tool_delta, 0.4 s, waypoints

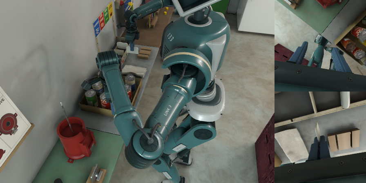R -54 806 1174, 0 100 0, 28 0 96, 3. L -109 647 575, -1 100 0, -17 0 99, 61. Base. Camera 1692, -2 71 70, 100 3 0

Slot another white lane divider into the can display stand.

R565434499501501499497 L500500500500500500500 B500500500
